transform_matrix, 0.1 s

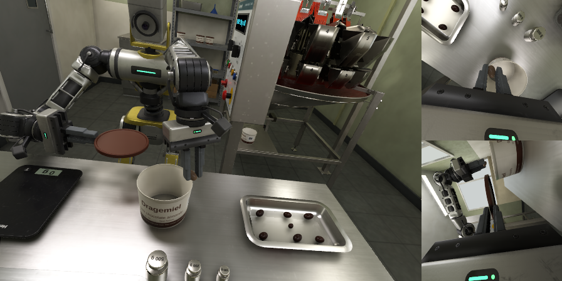R 495 -54 1028, 7 100 0, 0 0 -100, 9. L 624 219 1048, 11 12 -99, 45 -89 -6, 17. Camera 1008 204 1355, -86 10 -50, 2 99 15
right matrix: 0.997 -0.002 0.072 0.495 -0.072 0.002 0.997 -0.054 -0.002 -1.000 0.002 1.028; gripper: 0.009
left matrix: 0.884 0.454 0.110 0.624 0.441 -0.889 0.121 0.219 0.153 -0.059 -0.987 1.048; gripper: 0.017

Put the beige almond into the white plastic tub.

right matrix: 0.997 -0.002 0.073 0.495 -0.073 0.001 0.997 -0.054 -0.002 -1.000 0.001 1.029; gripper: 0.006
left matrix: 0.937 0.346 0.047 0.615 0.344 -0.938 0.047 0.190 0.060 -0.028 -0.998 1.042; gripper: 0.015
